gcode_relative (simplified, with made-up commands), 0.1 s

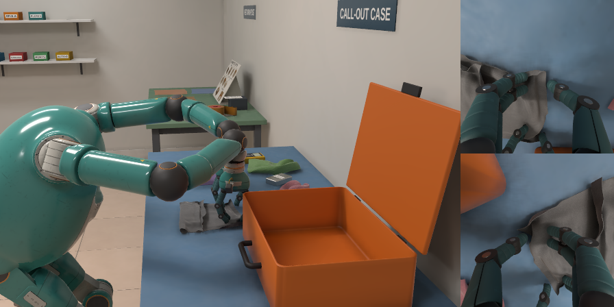R 557 -192 822, 0 0 -100, -95 31 0, 30, tips 0 -24 145, 12 23 146, -12 23 146. L 559 -58 820, 0 0 -100, 100 1 0, 30, tips 0 25 145, 12 -23 146, -12 -23 146. Base. Camera 346 -1591 1419, 13 95 -27, 99 -14 -1

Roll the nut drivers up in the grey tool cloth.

T1 G91 G1 X0.0 Y-0.1 Z-0.7 A0.0 B0.0 C0.0 S30.5
T2 G91 G1 X0.0 Y0.0 Z-0.7 A0.0 B0.0 C0.0 S30.2
